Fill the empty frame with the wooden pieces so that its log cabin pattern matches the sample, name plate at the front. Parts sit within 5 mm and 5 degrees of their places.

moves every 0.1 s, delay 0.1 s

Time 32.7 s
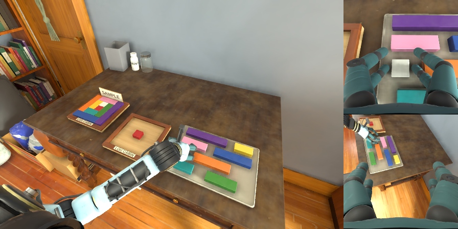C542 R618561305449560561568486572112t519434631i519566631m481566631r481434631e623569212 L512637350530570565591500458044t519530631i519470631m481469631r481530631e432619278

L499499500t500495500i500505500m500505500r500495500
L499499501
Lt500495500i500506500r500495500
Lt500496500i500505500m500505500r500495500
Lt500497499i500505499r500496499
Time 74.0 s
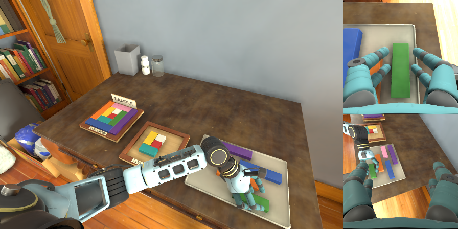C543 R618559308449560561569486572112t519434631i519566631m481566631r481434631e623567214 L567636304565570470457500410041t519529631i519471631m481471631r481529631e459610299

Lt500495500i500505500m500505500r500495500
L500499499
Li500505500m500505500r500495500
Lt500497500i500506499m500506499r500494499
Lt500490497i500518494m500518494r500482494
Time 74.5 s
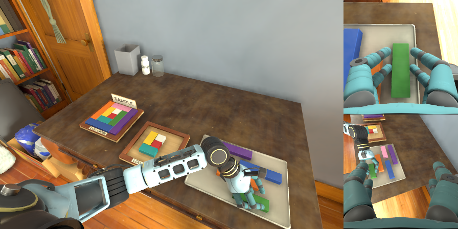C543 R618559308449560561569486572112t519434631i519566631m481566631r481434631e623567214 L567636304564570469457500410033t519524631i519476631m481475631r481525631e459610299

L499497500t500482494i500527488m500529488r500471488
L498487500t500502501i500496501m500501500r500499500
L497475501500499500500t500508503
L492463504500494500500r500499500
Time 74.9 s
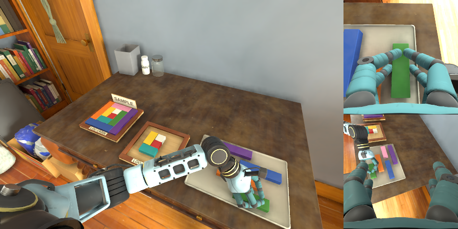C543 R618559308449560561569486572112t519434631i519566631m481566631r481434631e623567214 L567635304564570469457500410002t519512628i519494625m481477631r481523631e459610300

L486457509500488500500m500502500
L476462515500482500500m500503500r500497500e478497507
L468471521500478500500
L461482525500475500500m500504499r500496500
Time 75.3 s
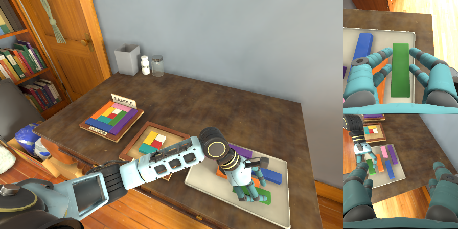C543 R618559308448560561568486572112t519434631i519566631m481566631r481434631e623567214 L565626305566570474464500407028t519522631i519478631m481475632r481525631e456609302

L458490528500474499500r500496499
L456496529500473500500m500504499r500495499
L456499530500473500500m500505499
L456500530500473500500
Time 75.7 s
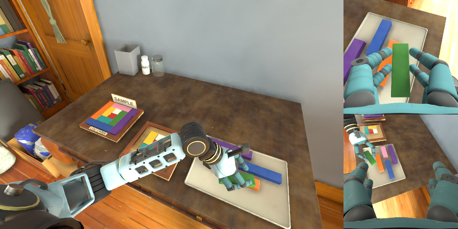C543 R618559308448560561568486572112t519434631i519566631m481566631r481434631e623567214 L553620315571570494492500400029t519522631i519478631m481476632r481524632e444610301

L456500530500473500500
L455500530501473500500m500505498r500494498
L455500530501473500500m500506498
L455500530501473500500
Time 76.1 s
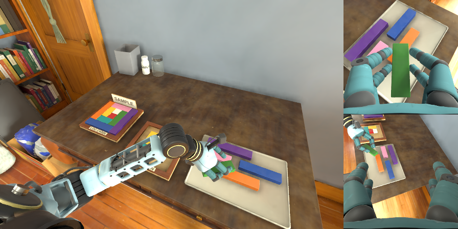C543 R618559308448560561568486572112t519434631i519566631m481566631r481434631e623567214 L540620324570570514520500402029t519522631i519477631m481476632r481524632e433610296

L455500530500473500500r500494498
L455500530500473500500m500507498
L455501531500473501500r500493498
L455501531500473501500e482498488
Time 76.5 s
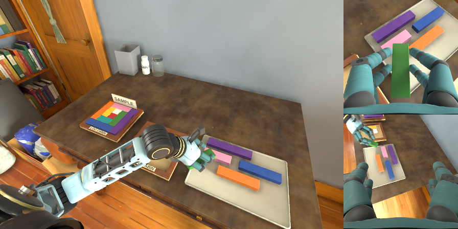C543 R618559308449560561568486572112t519434631i519566631m481566631r481434631e623567214 L526620334564570533546500411029t519522631i519477631m481476631r481524631e425610291

L454501531500472501500e485498489
L454500530500472500500
L454501530500472500500m500508498r500492498
L455503530501473500500
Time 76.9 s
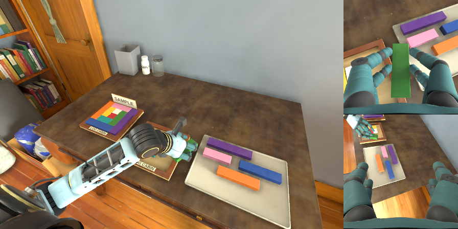C543 R618559308449560561568486572112t519434631i519566631m481566631r481434631e623567214 L513620344552570549569500428029t519522631i519477631m481476631r481524631e419609287

L457507529501473501500
L463516524500477501500
L471522518500482501500r500491498e497503489
L482520511m500509498
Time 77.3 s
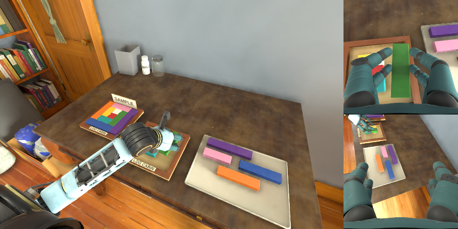C543 R618559308449560561569486572112t519434631i519566631m481566631r481434631e623567214 L500621353537570562586500449029t519522631i519477631m481476631r481524631e417610283

hold
Lr500491498
hold
Lm500510498r500490498
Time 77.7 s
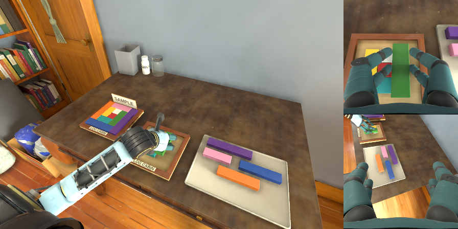C543 R618559308449560561569486572112t519434631i519566631m481566631r481434631e623567214 L495626356530570565590500457029t519523631i519477631m481476631r481524631e417610281

hold
L499501499
L499505499
L499511498501500501500
L500512498502500504500m500511498r500489497
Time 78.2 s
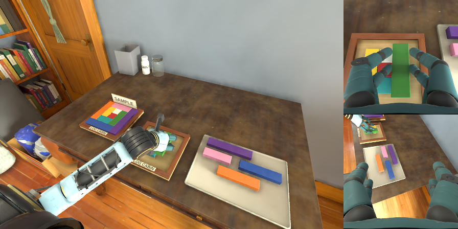C543 R618559308449560561569486572112t519434631i519566631m481566631r481434631e623567214 L495627356530570565590500457029t519523631i519477631m481476631r481524631e416610281

L500512498504500506500
L500508499505500510500
L500507499506500512500m500511497
L501505499506500514500
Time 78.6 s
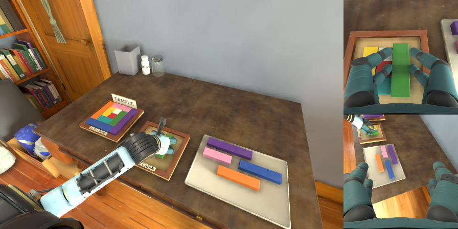C543 R618559308449560561569486572112t519434631i519566631m481566631r481434631e623567214 L495630356527569567590506457029t519523631i519477631m481476632r481524631e417611280

L502505498507500514500
L503504498506500514500m500512497r500488497
L502504497506500513500m500512496
hold
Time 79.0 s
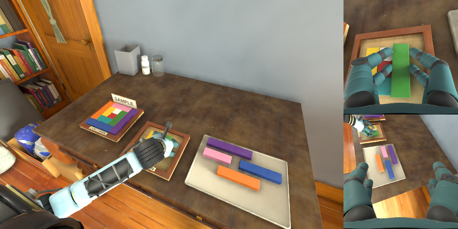C543 R618559308449560561569486572112t519434631i519566631m481566631r481434631e623567214 L496632355516568571588522459029t519523631i519477631m481477632r481524631e420612282

hold
L500500499501500502500
Lr500487496
hold
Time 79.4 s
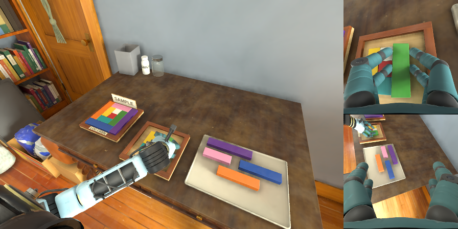C543 R618559308449560561569486572112t519434631i519566631m481566631r481434631e623567214 L496633355511567574586530459029t519523631i519477631m481477631r481524631e422613282

Lm500512496
Lt500506500i500494500m500506497r500493497
L499500500t500509500i500491500m500502497r500497497
Lm500501498r500498498
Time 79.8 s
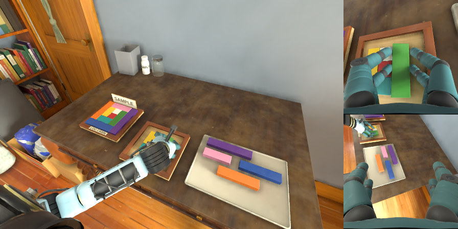C543 R618559308449560561569486572112t519434631i519566631m481566631r481434631e623567214 L496633355511567574586531459035t519526631i519475631m481476631r481524631e423613283

L499499501m500500498r500499498
Lt500501500m500499499r500500499
L499498500m500499500r500502500
Lm500498501r500503501
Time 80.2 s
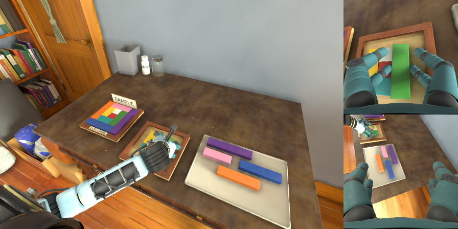C543 R618559308449560561569486572112t519434631i519566631m481566631r481434631e623567214 L496633355511567574586531459046t519531631i519469631m481474629r481525629e423613283

Lm500496501r500504501
Lm500496501r500505501
Lm500496501r500504501
hold
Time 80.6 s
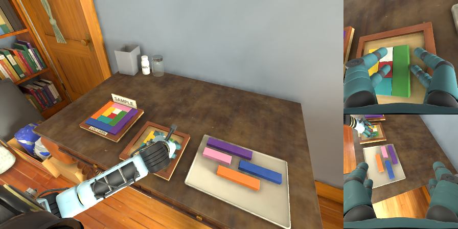C543 R618559308449560561569486572112t519434631i519566631m481566631r481434631e623567214 L496632355511567574586531459046t519531631i519469631m481471630r481529630e423613283

L500498499m500500501r500500501
L501489499500503500500t500494499i500509499m500509499r500491499
L503478499499506500500t500498500i500502500m500502500r500499500e498494511
L507471498497512499500t500492498i500512497m500512497r500488497e494490516
L512470497496518499500t500501500i500498500m500497500r500503500
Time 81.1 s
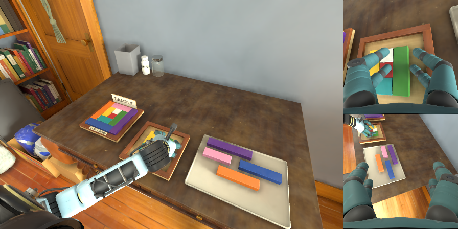C543 R618559308449560561569486572112t519434631i519566631m481566631r481434631e623567214 L497630355513567573585531457039t519528631i519473631m481474631r481526631e422613284

L519474496495523499500
L524480495494526499500
L528486494494527498500m500497501r500503501
L530491494494528498500
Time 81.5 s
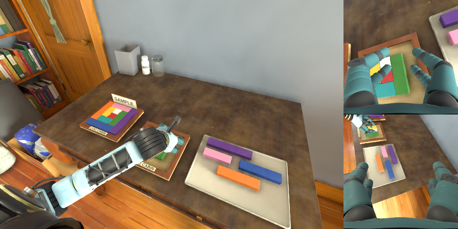C543 R618559308449560561569486572112t519434631i519566631m481566631r481434631e623567214 L502622354527570566575528440040t519528631i519472630m481472630r481527631e421609289

L531495494494528498500
L532497494494528498500
L533498494494528498500
L533499494494528498500
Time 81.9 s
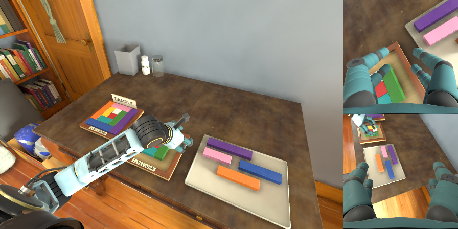C543 R618559308449560561569486572112t519434631i519566631m481566631r481434631e623567214 L512620352545573551555522419041t519529631i519471631m481471631r481529631e422607294

L533499494494528498500
L532499494494527498500
L532499494494527498500
L532499494494527498500
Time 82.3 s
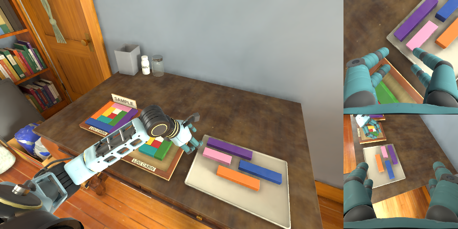C543 R618559308449560561569486572112t519434631i519566631m481566631r481434631e623567214 L522620350558575531529516406041t519529631i519471631m481471631r481529631e426605300

L533499494494528498500
L532499494494528499500
L532499494494528499500
L532500494494527498500
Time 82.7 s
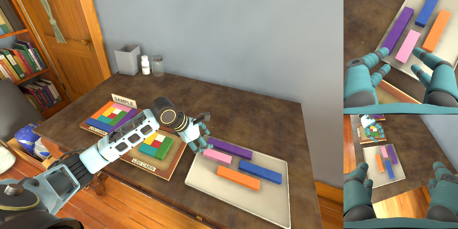C543 R618559308449560561569486571112t519434631i519566631m481566631r481434631e623567214 L531620348564576511505511401041t519529631i519471631m481471631r481529631e435603306

L532503494494527498500
L530506494494526498500
L526511495495523499500
L520515496496518499500
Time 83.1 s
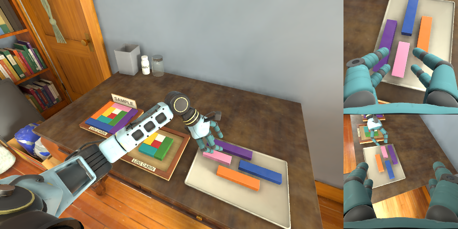C543 R618559308449560561569486571112t519434631i519566631m481566631r481434631e623567214 L542621346565575485473503404041t519529631i519471631m481471631r481529631e447600311

L512513497497512499500
hold
hold
hold
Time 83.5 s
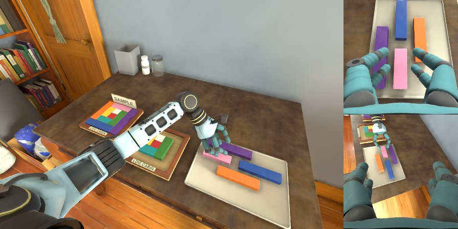C543 R618559308449560561569486571112t519434631i519566631m481566631r481434631e623567214 L547625345562573472459500409041t519529631i519471631m481471631r481529631e455598313

hold
hold
L500508500
L501515499
L501523499
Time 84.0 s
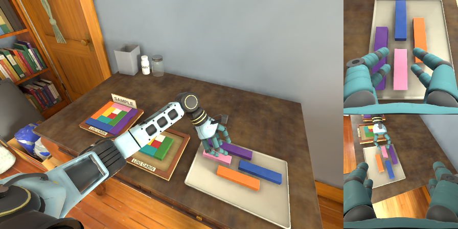C543 R618559308449560561569486572112t519434631i519566631m481566631r481434631e623567214 L548626345562573471457500409041t519529631i519471631m481471631r481529631e455598313

L500525499501500500500
L500523499
L499519499
L499512499
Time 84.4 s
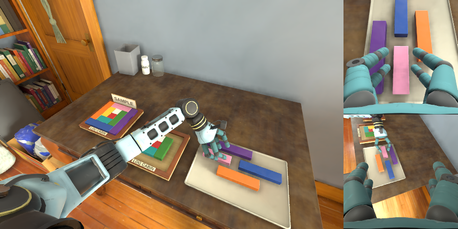C543 R618559308449560561569486572112t519434631i519566631m481566631r481434631e623567214 L548633344562573471457500410041t519529631i519471631m481471631r481529631e456600311

hold
hold
hold
L499500500
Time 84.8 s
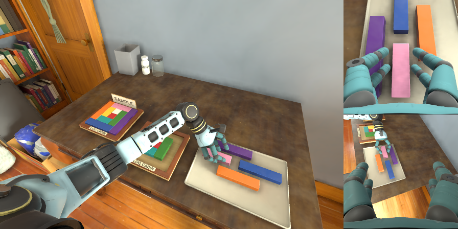C543 R618559308449560561569486572112t519434631i519566631m481566631r481434631e623567214 L548636344562573471457500410041t519529631i519471631m481471631r481529631e456601311

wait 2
Lt500496500i500504500m500505500r500495500
L499499499
Lt500496500i500504500m500505500r500495500
Lt500499501i500501501m500501500r500499500
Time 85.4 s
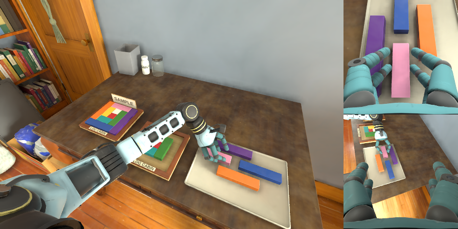C543 R618559308449560561569486572112t519434631i519566631m481566631r481434631e623567214 L549636344562573471457500410035t519525631i519474631m481475631r481525631e456601311

L499499499t500494499i500510498m500512497r500488497
Lt500484495i500524491m500526490r500474490
Lt500478490i500533483m500535482r500464482
L499497499t500504501i500494502m500501500r500499500
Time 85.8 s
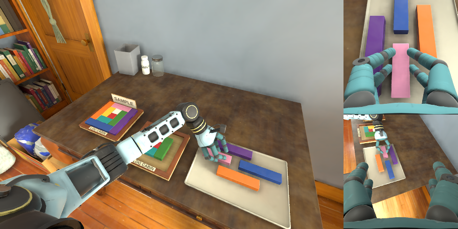C543 R618559308449560561569486572112t519434631i519566631m481566631r481434631e623567214 L549636344562573471457500410009t519514628i519489627m481477631r481523631e456601311

L499487500
L496474501
L486459507t500505502m500502500
L473453513m500503500
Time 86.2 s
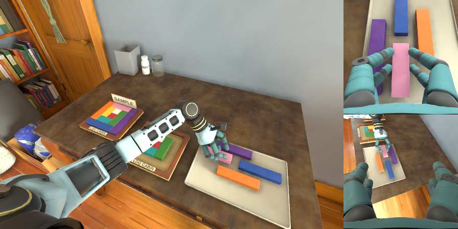C543 R618559308449560561569486572112t519434631i519566631m481566631r481434631e623567214 L549633344562573472458500409024t519521630i519481630m481475631r481524631e456600311

L457460522r500497500
L443473530
L434486535m500504499r500496499
L430494537
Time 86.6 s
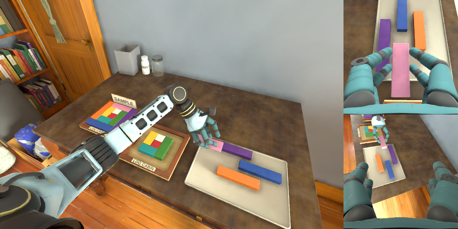C543 R618559308449560561568486572112t519434631i519566631m481566631r481434631e623567214 L536621351562574472458501409029t519522631i519478631m481476632r481525632e449597314

L429498538m500505499r500495499
L428499538
L428501538m500505499r500495499
L430504537
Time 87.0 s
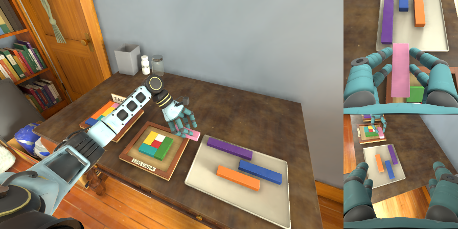C543 R618559308449560561569486572112t519434631i519566631m481566631r481434631e623567214 L515620363562573471458501409029t519522631i519478631m481476632r481524632e440594316

L440513531m500506498r500494498
L454521524
L471520514
L485513507
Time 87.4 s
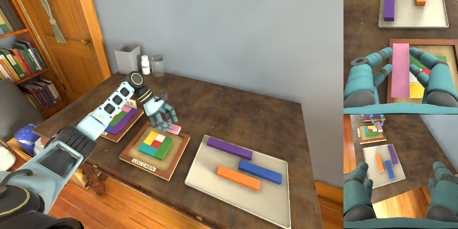C543 R618559308449560561569486572112t519434631i519566631m481566631r481434631e624567214 L498624373562573471457500410029t519522631i519478631m481476631r481524631e435590317

Lm500507498r500493498
hold
Lm500507499
hold
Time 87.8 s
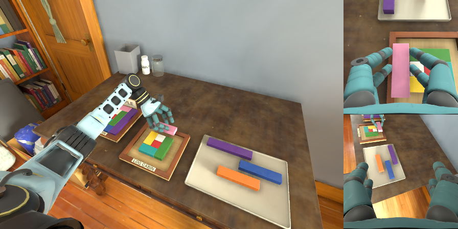C543 R618559308449560561568486572112t519434631i519566631m481566631r481434631e623567214 L495626374562573471457500410029t519522631i519478631m481476631r481524631e435589317

Lm500508499
Lr500492498
Lr500492499
L500499498m500509498
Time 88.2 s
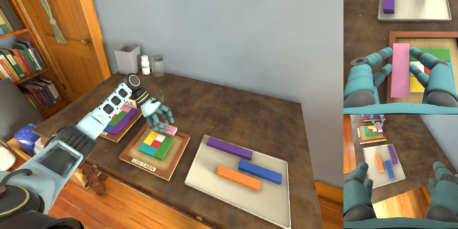C543 R618559308449560561569486572112t519434631i519566631m481566631r481434631e623567214 L495626374562573471457500410029t519522631i519478631m481476632r481524631e435589317

hold
Lm500509497
Lr500491498
hold
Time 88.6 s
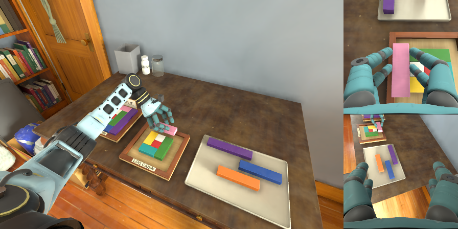C543 R618559308449560561568486572112t519434631i519566631m481566631r481434631e623567214 L496626374562573471457500410029t519522631i519478631m481477632r481524632e435589317

Lr500490497
Lm500509497
L500503499
L500508499r500490497
L500512499
L500512499m500510497r500490497
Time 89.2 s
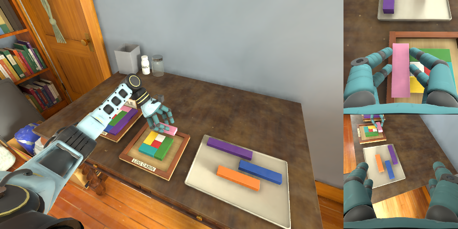C543 R618559308449560561569486572112t519434631i519566631m481566631r481434631e623567214 L496627374562573471457500410029t519522631i519478631m481476631r481524631e435589317

L499510498500501501500
L498507497499500501500
L498504497497500502500m500511497
L499502498495500502500r500489496
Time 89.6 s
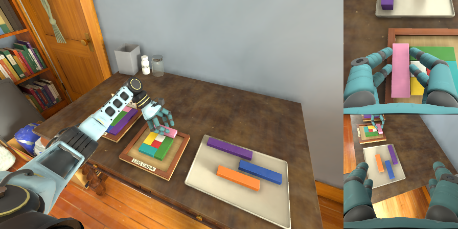C543 R618559308449560561569486572112t519434631i519566631m481566631r481434631e623567214 L496630373561574471457500410029t519522631i519478631m481476631r481523631e436590317

L500501500493500503500
L500502501491500504500
L501502501491500505500m500512497r500489497
L501502501491500505500
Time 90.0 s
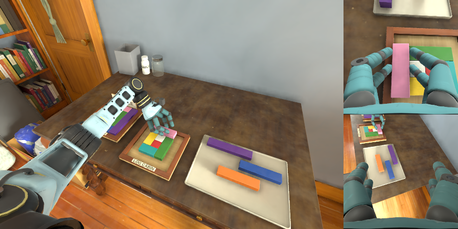C543 R618559308449560561569486572112t519434631i519566631m481566631r481434631e623567214 L496631373559573466457493410029t519522631i519478631m481476631r481523631e439588319

L501501500493500504500
L500500500
Lr500488497
Lm500513497
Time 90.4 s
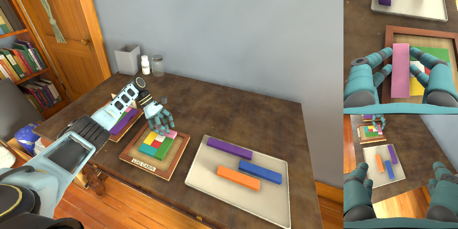C543 R618559308449560561569486572112t519434631i519566631m481566631r481434631e623567214 L496632374556572460458483411029t519522631i519478631m481476631r481523631e445584322

hold
hold
Lt500506500i500493500m500506498r500494498
L500499498t500509500i500491500m500503498r500498498
Lm500501499r500499499
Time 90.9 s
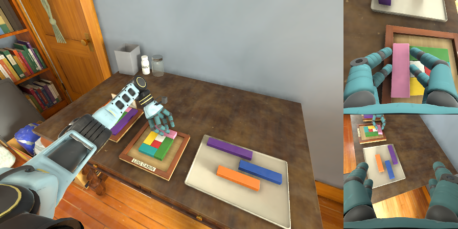C543 R618559307449560561569486572112t519434631i519566631m481566631r481434631e623567214 L496632374556573460458483411035t519525631i519475631m481476631r481524631e446584322

L500498498t500504500m500500499r500500499
Lm500499499r500501500
Lm500498499r500502500
Lm500498500r500502500
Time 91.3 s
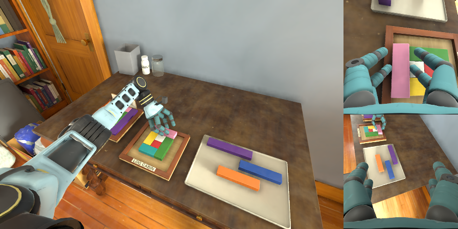C543 R618559307449560561568486572112t519434631i519566631m481566631r481434631e623567214 L496632374556573460458483411046t519531631i519469631m481475630r481525630e446584322

Lm500495501r500504501
Lm500495501r500505501
hold
L500497498t500499500i500501500m500501500r500499500
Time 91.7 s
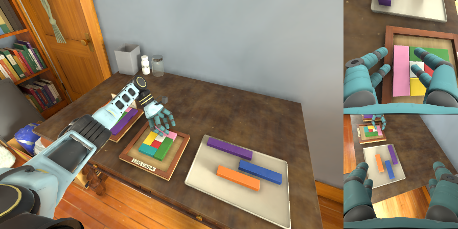C543 R618559308449560561569486572112t519434631i519566631m481566631r481434631e623567214 L496632374556573460458483411046t519531631i519469631m481471631r481529631e446584322

L502486497t500494499i500508499m500509499r500491499
L506474494t500499500i500501500m500501500r500499500
L517467484501500499500t500492499i500512498m500511498r500489498e485506495
L530467473502500498500t500501500i500498500m500497500r500503500
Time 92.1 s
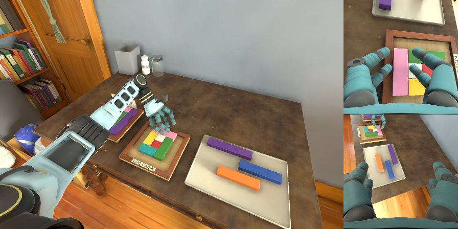C543 R618559308449560561568486572112t519434631i519566631m481566631r481434631e623567214 L497627373556573460458483411039t519528631i519473631m481474631r481526631e445584322

L542475463502500497500m500496501
L550485456502500496500i500495501m500494501r500506501
L554493453502500496500
L556497452503500496500
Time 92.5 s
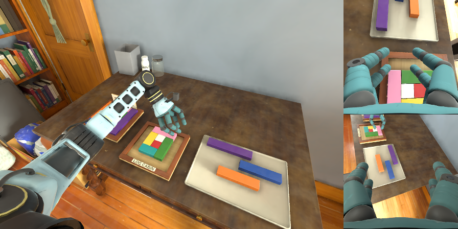C543 R618559308449560561568486572112t519434631i519566631m481566631r481434631e623567214 L510621363557573462458487410040t519528631i519472631m481472631r481528631e440589318

L557498452503500496500
L557499452503499495500
L557499452503499495500
L556499452503499495500
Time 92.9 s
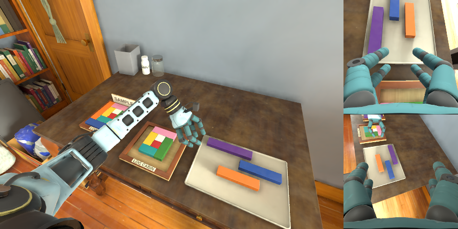C543 R618559308449560561568486572112t519434631i519566631m481566631r481434631e623567214 L527620349560572465458491410041t519529631i519471631m481472631r481528631e442596314

L557499452503500496500
L557499452503500496500
L556501453503500496500
L554504454503499496500
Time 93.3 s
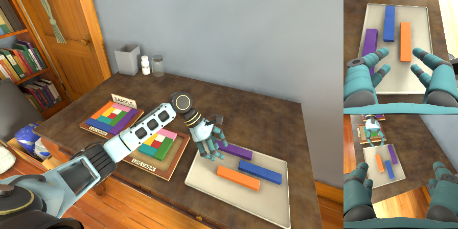C543 R618559308449560561569486572112t519434631i519566631m481566631r481434631e623567214 L544620335562571467458496409041t519529631i519471631m481472631r481528631e448601311

L545511461
L535517470502500497500
L521516482
hold
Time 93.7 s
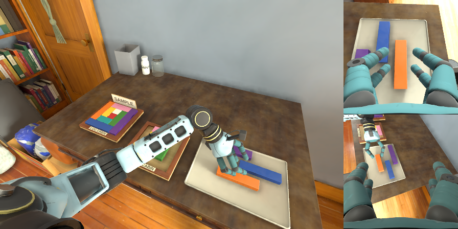C543 R618559308449560561569486572112t519434631i519566631m481566631r481434631e623567214 L557623325565570469458499409041t519529631i519471631m481472631r481528631e456604307

L503504496
hold
hold
hold
hold
